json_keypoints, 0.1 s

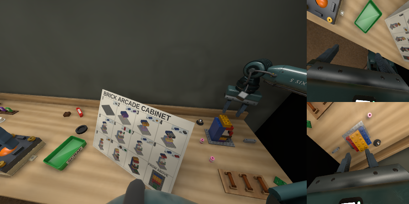R 430 -427 1023, 0 -1 -100, 60 80 0, 44. L 321 399 1102, 1 -1 -100, 0 -100 1, 110. Base. Camera 116 -12 1355, 80 -11 -59, -14 -99 0
{"right": {"points": [429.4, -426.2, 1143.5, 410.6, -452.5, 1023.6, 449.0, -401.5, 1023.4]}, "left": {"points": [319.7, 399.8, 1222.3, 320.9, 333.6, 1103.0, 320.8, 463.6, 1101.7]}, "base": [0.0, 0.0, 0.000]}

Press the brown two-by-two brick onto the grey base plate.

{"right": {"points": [442.8, -448.1, 1147.5, 417.3, -468.0, 1027.6, 468.6, -430.0, 1027.4]}, "left": {"points": [319.4, 399.9, 1222.1, 320.7, 333.7, 1102.8, 320.6, 463.7, 1101.5]}}
